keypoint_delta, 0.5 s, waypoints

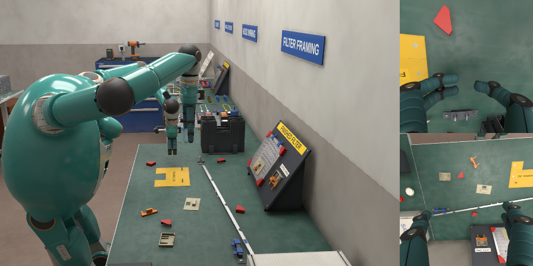R -33 354 1141, 0 100 0, -6 0 100, 126, tips 0 -75 146, 12 74 147, -12 74 147. L -133 627 1678, -2 99 14, -9 -14 99, 24, tips 0 21 129, 12 -20 130, -12 -20 130. Base. Camera 676, 0 30 95, 100 0 0

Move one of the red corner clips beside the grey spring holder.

R500500500 L482500498547500494492500496t500501500i500499500m500499500 B500500500
